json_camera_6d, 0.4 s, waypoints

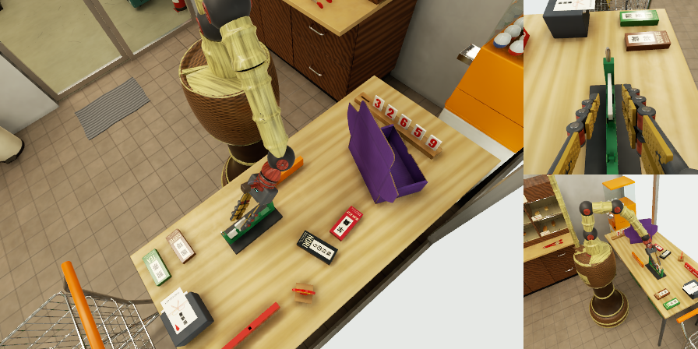R -70 156 999, -46 74 48, -61 -66 44, 34. Base. Camera 1870, -14 -45 -88
{"arm": {"position": [-0.070, 0.156, 0.999], "rotation": [-0.646, 0.095, -0.757, -0.610, -0.661, 0.438], "gripper": 0.034}, "base": [0.000, 0.000, 0.000]}

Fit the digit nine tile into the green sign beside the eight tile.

{"arm": {"position": [-0.049, 0.119, 0.915], "rotation": [-0.624, 0.116, -0.773, -0.649, -0.628, 0.430], "gripper": 0.034}, "base": [0.000, 0.000, 0.000]}
